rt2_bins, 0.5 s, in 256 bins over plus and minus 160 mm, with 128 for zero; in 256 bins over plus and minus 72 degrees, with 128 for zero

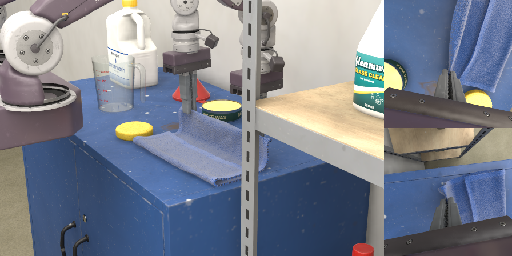R 513 -274 954, 1 0 -100, -99 -11 -1, 4. L 486 -34 955, 1 -4 -100, -99 -11 -1, 4. Camera -282 -1331 1425, 48 81 -33, 86 -52 -2

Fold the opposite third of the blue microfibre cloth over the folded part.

0 110 126 136 128 128 128 255 109 126 135 128 128 128 255
